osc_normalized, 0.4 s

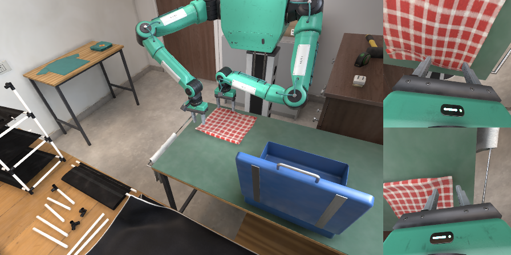R 487 -140 802, 1 5 -100, 2 -100 -5, 45. L 311 -62 798, 0 3 -100, 1 -100 -3, 80. Base. Camera 1303 418 1610, -61 -46 -65, -52 85 -11

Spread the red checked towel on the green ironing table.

[0.000, 0.000, 0.000, 0.000, 0.000, 0.000, 0.17, 0.052, 0.233, -0.003, -0.023, 0.005, -0.011, -0.69, 0.000, 0.000, 0.000]
